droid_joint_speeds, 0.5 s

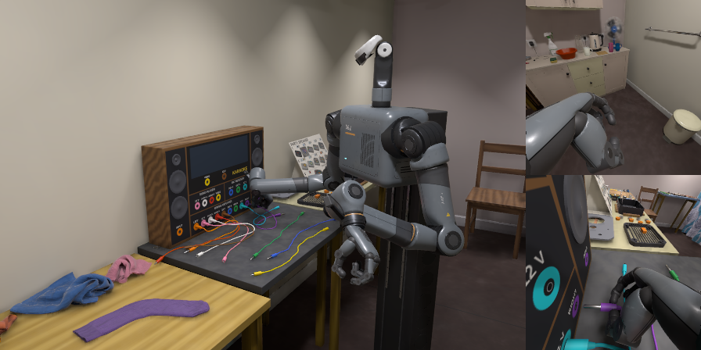R joints -16 23 26 90 -4 -92 149, 241 -677 34, 29 -35 -89, -95 -24 -22, 1, tips 16 33 108, 25 55 109, 6 45 63, -14 43 56. L joints -10 19 -7 128 -25 -108 125, 427 406 210, 53 11 -84, 39 -91 13, 10, tips 18 -28 107, 26 -64 109, 6 -44 75, -13 -40 67. Torso joints 772. Base. Camera 942 1170 702, -36 -90 -25, -93 37 -1

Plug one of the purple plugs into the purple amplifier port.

[0.04, 0.02, 0.00, -0.09, -0.02, 0.07, 0.04, 1.00, 0.000, 0.000, 0.000, 0.000, 0.000, 0.000, 0.000, 0.000, 0.000, 0.000, 0.000, 0.000, 0.00, 0.00, 0.00, 0.00, 0.00, 0.00, 0.00, 0.90, 0.000, 0.000, 0.000, 0.000, 0.000, 0.000, 0.000, 0.000, 0.000, 0.000, 0.000, 0.000, 0.000, 0.000, 0.000, 0.000]
